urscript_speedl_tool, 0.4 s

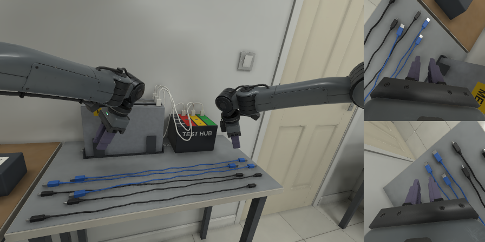R 259 317 656, 39 89 21, -11 27 -96, 24. L -236 288 506, -44 89 -5, -63 -27 73, 24. Base. Camera 405, 3 35 94, 100 -10 0

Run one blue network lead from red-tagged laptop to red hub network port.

speedl(in_tool([0.028, 0.020, 0.082, 0.01, 0.38, -0.59]), a=5) # right
rq_move(191) # right
speedl(in_tool([0.051, -0.036, 0.132, 0.01, 0.40, 0.59]), a=5) # left
rq_move(191) # left
set_base([0.000, 0.000, 0.000])
